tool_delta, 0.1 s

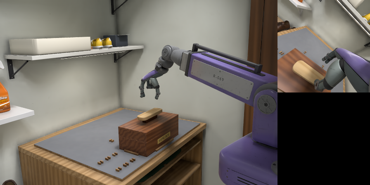R 42 288 1194, 0 100 0, -81 0 59, 64, tips 15 8 122, 23 87 123, 6 87 123, -9 32 79, -18 32 70. Base. Camera 535, -1 22 98, 100 3 0

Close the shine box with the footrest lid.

done
